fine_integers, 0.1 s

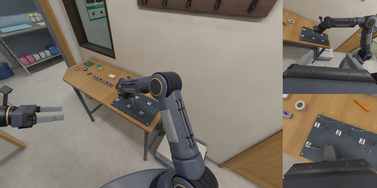R 653 -86 942, 42 -17 -89, -38 -92 0, 0. L 405 230 1181, 20 -87 -45, -80 -41 44, 110. Camera 52 -21 1558, 69 -19 -70, -26 -97 0
65348,-8583,94196,29110,-5832,7062,0,40483,23014,118118,19508,-8632,7875,11000

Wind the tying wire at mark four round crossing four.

66596,-9662,94180,29048,-5863,7037,0,40480,23017,118119,19513,-8643,7884,11000
